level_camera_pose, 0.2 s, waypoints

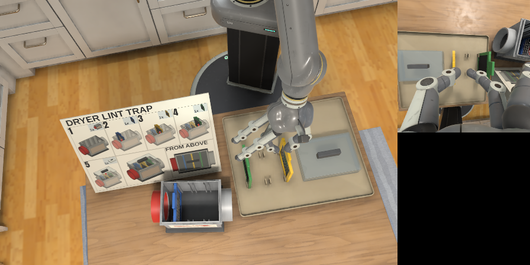R 137 954 335, -7 94 -33, -99 -11 -10, 12, tips 0 -19 176, 30 125 157, 0 17 178, -30 124 157. Camera 1139, -9 92 37, 100 10 0
R534739334493594467401489490012t500500500i500500500m500500500r500500500

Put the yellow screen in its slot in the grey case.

R539739336493594467401489489012r500500501
